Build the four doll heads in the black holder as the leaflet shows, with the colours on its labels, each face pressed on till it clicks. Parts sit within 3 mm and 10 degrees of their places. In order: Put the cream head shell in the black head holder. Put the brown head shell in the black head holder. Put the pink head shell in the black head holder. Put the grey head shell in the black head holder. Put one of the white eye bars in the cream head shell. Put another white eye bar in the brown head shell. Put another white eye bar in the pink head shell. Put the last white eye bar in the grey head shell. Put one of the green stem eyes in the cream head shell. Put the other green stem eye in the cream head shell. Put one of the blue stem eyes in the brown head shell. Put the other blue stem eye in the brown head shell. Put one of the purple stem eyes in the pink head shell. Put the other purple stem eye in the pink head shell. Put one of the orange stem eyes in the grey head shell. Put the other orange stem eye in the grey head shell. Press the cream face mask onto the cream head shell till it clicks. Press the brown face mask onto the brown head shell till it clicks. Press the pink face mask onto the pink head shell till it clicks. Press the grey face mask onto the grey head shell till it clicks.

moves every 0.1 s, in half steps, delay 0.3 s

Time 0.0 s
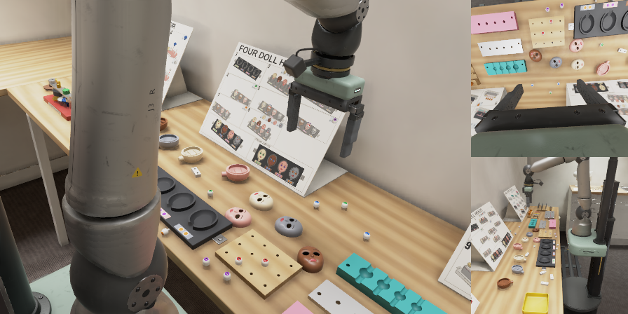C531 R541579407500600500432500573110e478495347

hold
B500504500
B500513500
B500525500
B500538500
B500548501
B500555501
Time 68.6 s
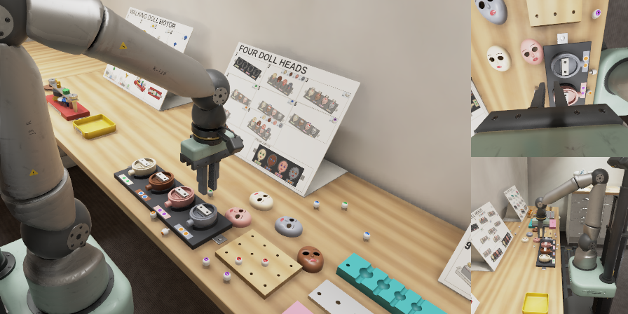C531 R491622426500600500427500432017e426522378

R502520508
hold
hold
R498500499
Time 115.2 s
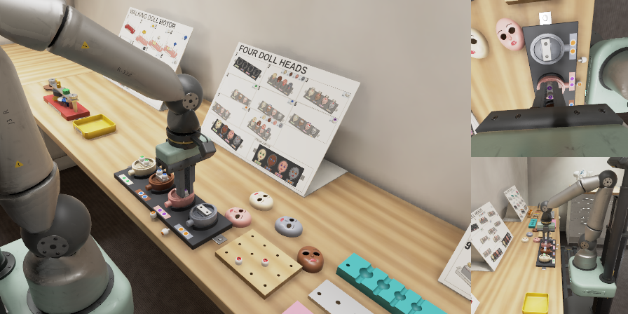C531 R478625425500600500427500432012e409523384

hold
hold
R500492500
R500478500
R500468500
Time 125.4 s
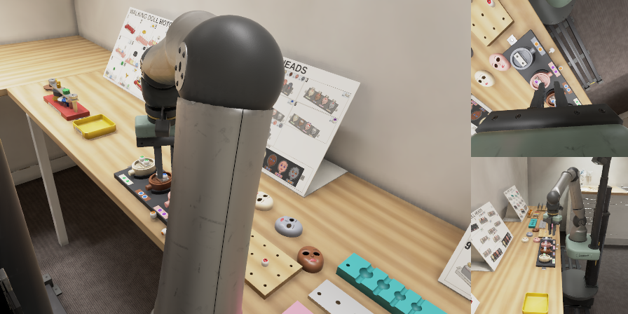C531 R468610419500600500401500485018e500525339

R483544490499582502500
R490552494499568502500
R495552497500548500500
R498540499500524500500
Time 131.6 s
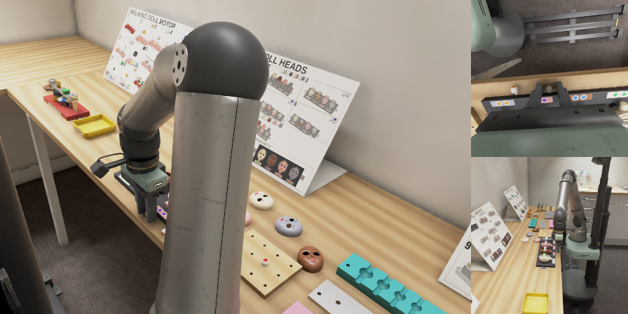C531 R458636417500600500432500573029e498529351

R500490500
R500470500
R507448507500504500500
R518428520500510500500
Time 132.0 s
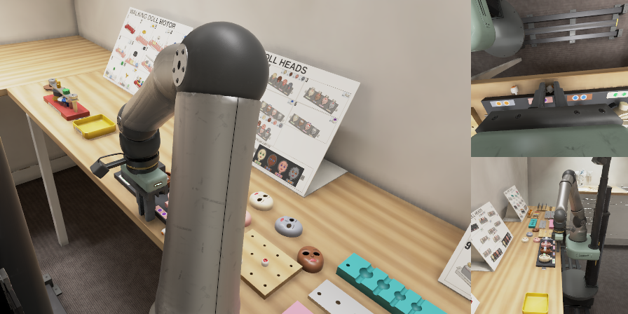C531 R458636417500600500432500573016e498529351

R534432540500518500500
R551454562498524499500
R565480577497530501500
R570498580500532500500
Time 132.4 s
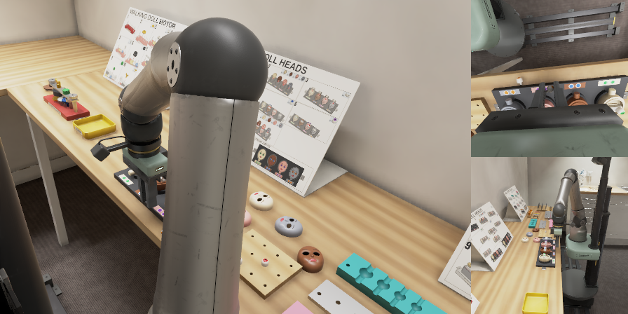C531 R460625419500600501435499576016e497527346

R568516577501530498500e532530555
R559538569501528498500
R545554553502522501500
R523560528502514501500
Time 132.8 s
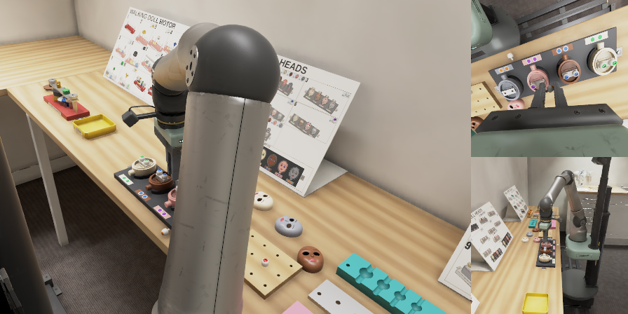C531 R473619434500600499452500588016e502531354

R508554510501508498500
R501540503
R497524501
R500512500
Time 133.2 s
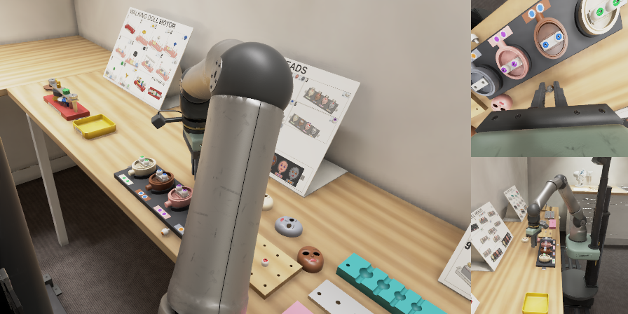C531 R483629446499600500468500595016e507538365

R501504498
R501502498
hold
hold
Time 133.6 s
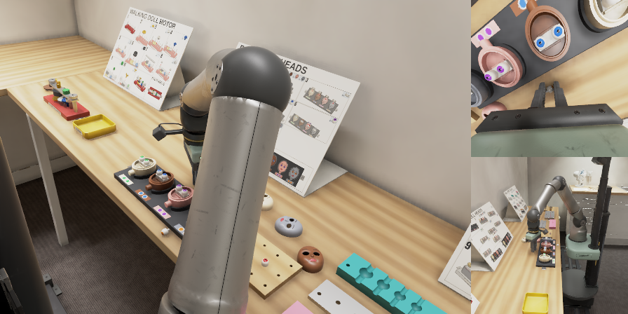C531 R483635446500600500469500595016e507539367

R500500500500500500512
hold
hold
hold
R501498503503514495500
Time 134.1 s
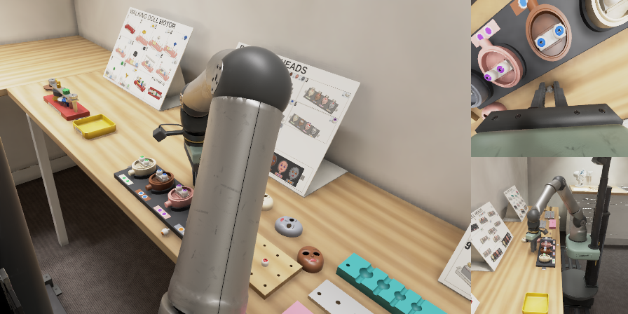C531 R483636446500600500469500595025e507539367

R502496504504536486500
R502494501502550478500
R503496502501554475500
R504498500499556474500
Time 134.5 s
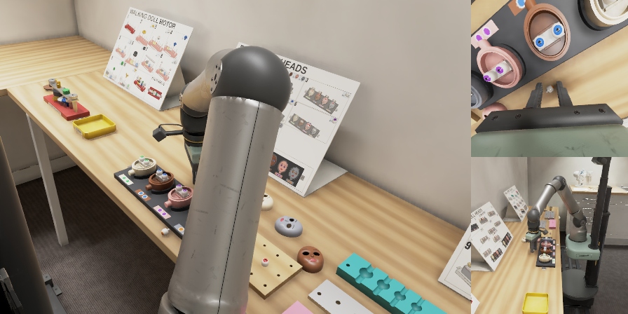C531 R483636446502600501474500596028e506539367

R503498499497556475500
R503498499494556475500e471526536
R504500498491554476500
R504504498488552477500
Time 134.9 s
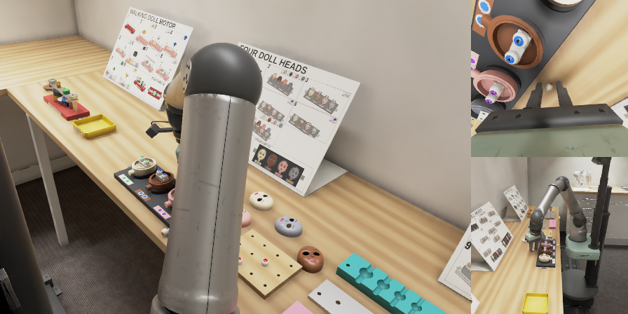C531 R484635446520598497514500599028e497540370

R499504497488550481500
R500502500491536488500
R500500500495516492500
hold
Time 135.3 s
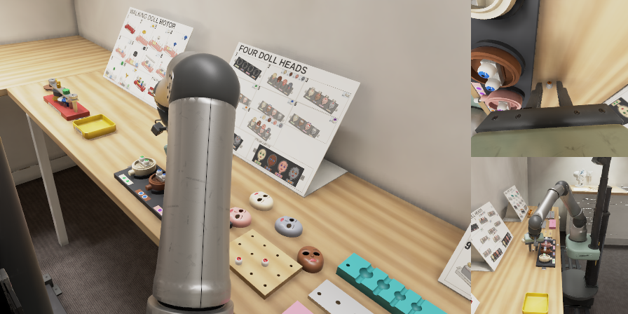C531 R485635446533592479554500584028e491546378

hold
hold
hold
R500500500500500500472
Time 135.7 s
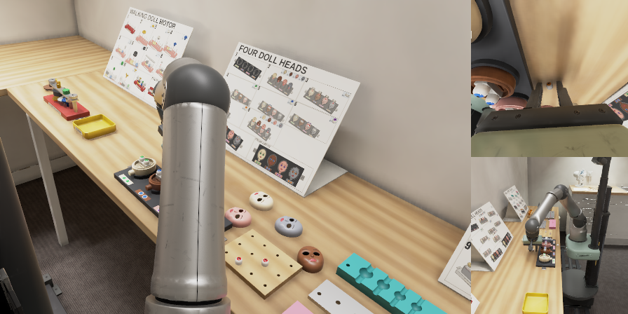C531 R485635446534589470567500574028e488551383

hold
hold
hold
R500494500504500505500
R500484500511498513500
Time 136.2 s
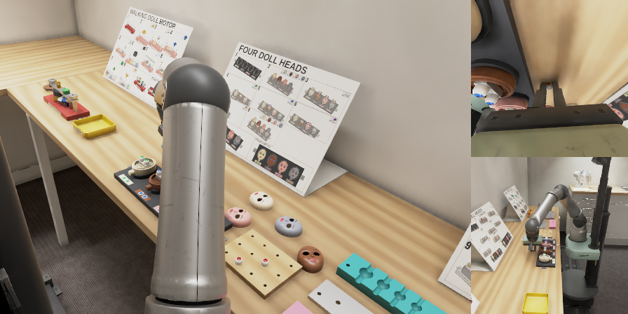C531 R485635446534589470567500574012e488550383

R500482500522498525500
R498488503533500539500
R497492505541500548500
R495496504544498550500
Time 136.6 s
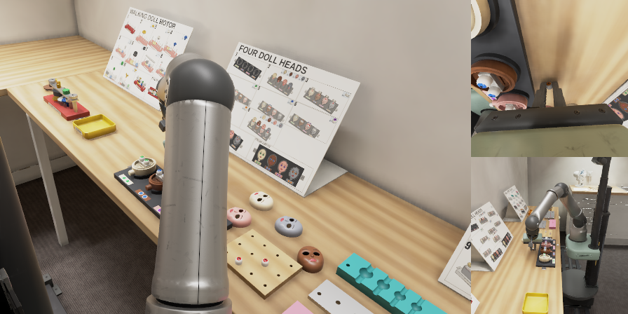C531 R485633446528593475566500575012e490548380

R492496505544498550500
R491498506543498552500e562474437
R494498506543498552500e574486447
R496498507543500552500e580498457
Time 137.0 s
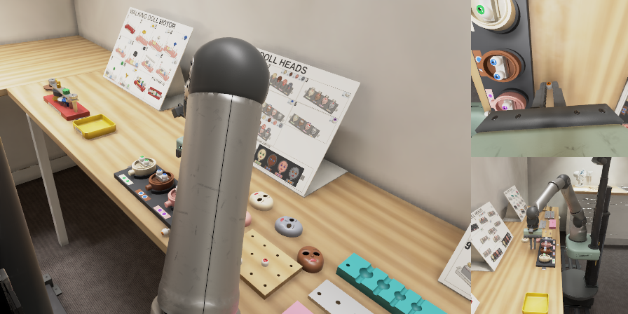C531 R484632447493600506566500575012e500536364

R493500507543500552500e595514471
R493502507543498552500e624540482
R494502510543498549500e658572491
R492500514538500545500e673606497
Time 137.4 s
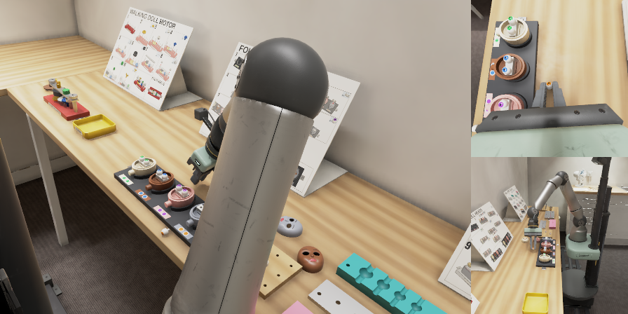C531 R482631448457583537565500576012e514533352

R492500514527500533500e637606502
R491506511513500517500e573570507
R492512505
R496510502
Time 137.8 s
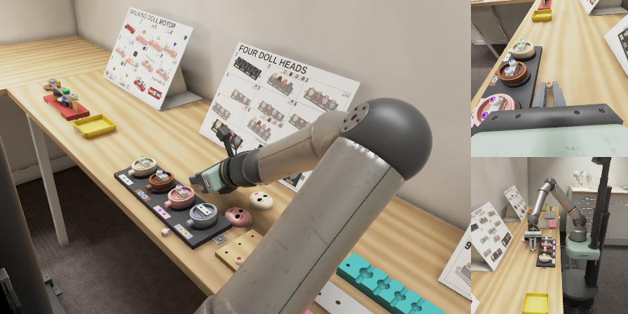C531 R480632450434550556565500576012e545547350

R500506500
hold
hold
hold
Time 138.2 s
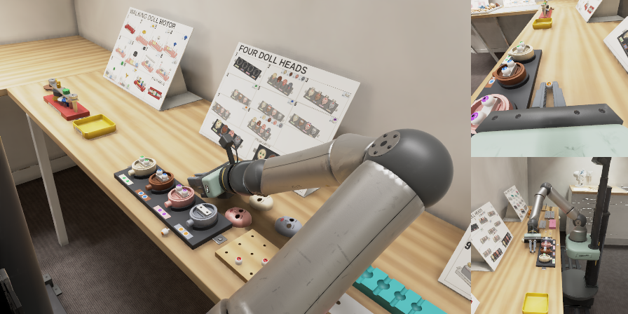C531 R479634452432545558565500576012e555557351

R500500500500500500510
hold
hold
hold
R499500502494498491500
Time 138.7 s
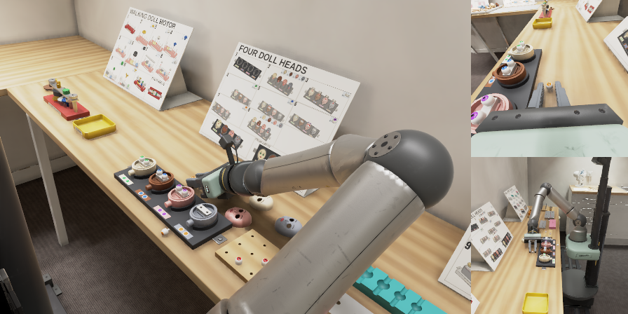C531 R479634451432545558565500576022e555557351

R499500502481498477500e395414511
R498498499473500467500e361402509
R500496500469502462500e354416509
R500494500467500459500e362440512
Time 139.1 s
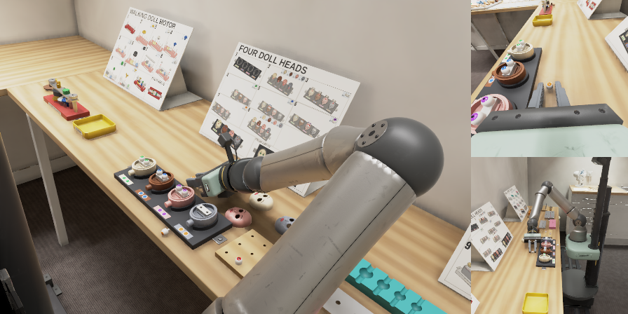C531 R479634452434551555564500577022e551554352

R500496500465500458500e380464516
R502498501463500454500
R502502501461500453500
R500504500460502450500
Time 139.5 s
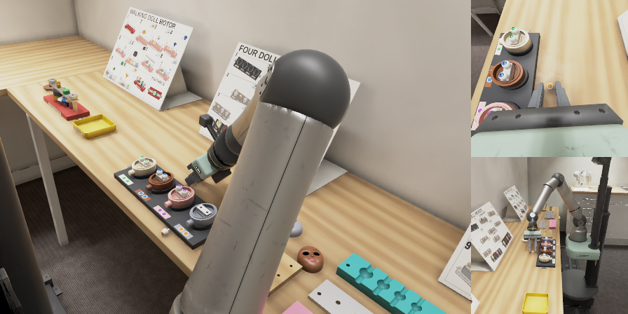C531 R479633451453579539564500577022e521536355

R503506499459502449500
R502506501465500458500
R502506501481500477500
R501504498495500492500
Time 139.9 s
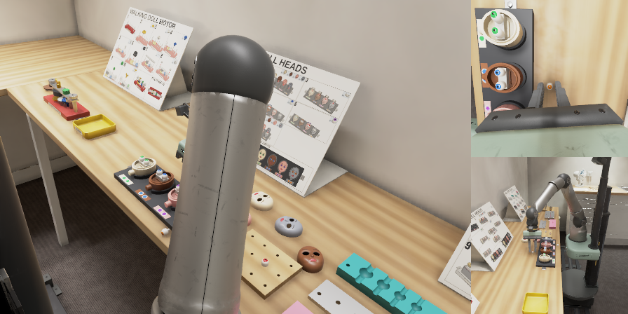C531 R479633451485598512564500576022e501535362

hold
hold
hold
hold
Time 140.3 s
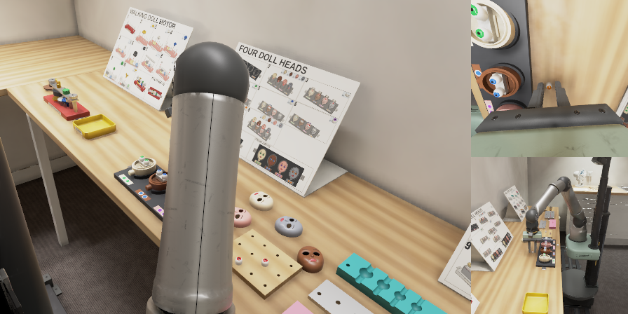C531 R480634451500600500565500576022e494539369

hold
R497502501
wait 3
R500500500500500500478
hold
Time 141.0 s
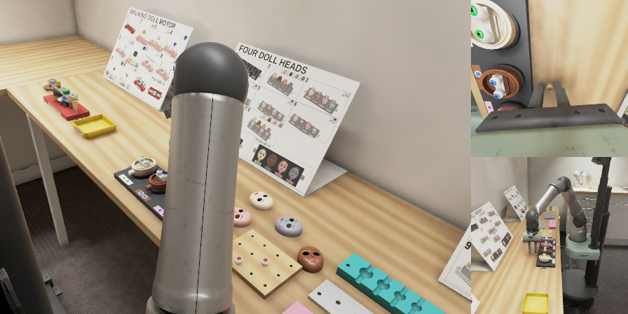C531 R479634451500600500565500576022e494539370

hold
hold
R500494500
R500478500
R500456496
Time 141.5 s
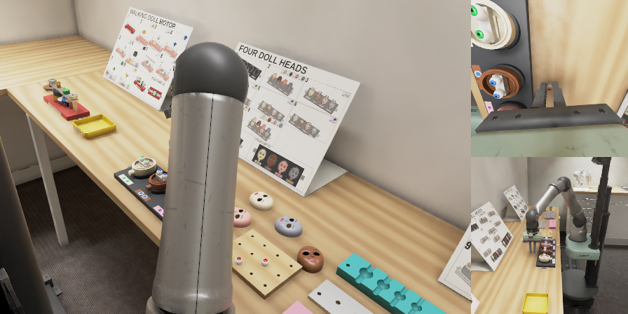C531 R479634451500600500565500576012e494539370

R504434486500502500500
R511424467500504500500
R520440433500506500500
R528462404497508501500
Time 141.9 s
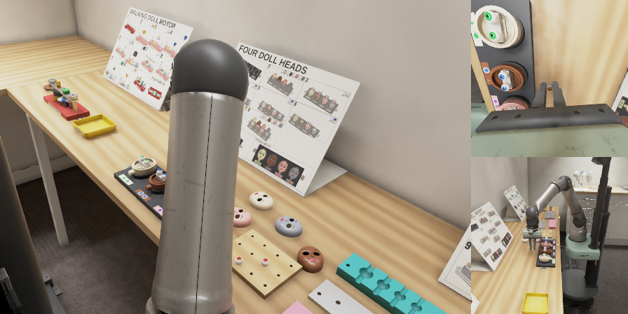C531 R479627451500600500565500576012e494538368

R532482393497510501500
R531496395498510499500
R528502404500508500500
R524508419
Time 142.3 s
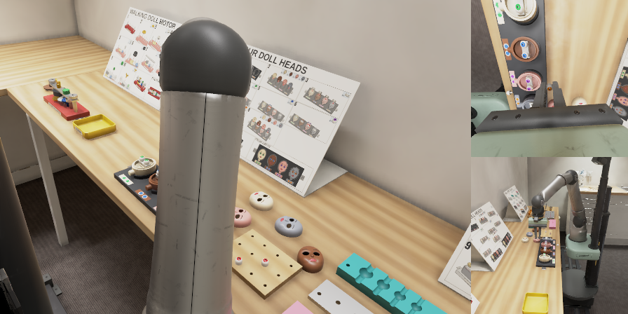C531 R484616434500600500569500573012e494529352

R521514435498502499500
R514518454498502499500
R507520476
R502516492
